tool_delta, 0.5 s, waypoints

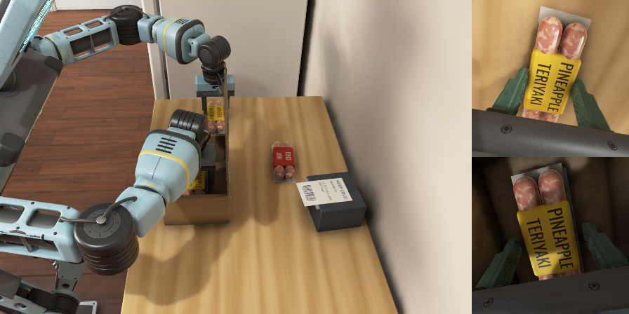R -102 784 802, -2 98 21, 100 1 5, 76. L -58 794 1110, -1 100 1, -100 0 -7, 53. Base. Camera 1623, 0 66 75, 100 0 0

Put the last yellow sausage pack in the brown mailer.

R492500411496499499500 L501500515500500500498 B500500500
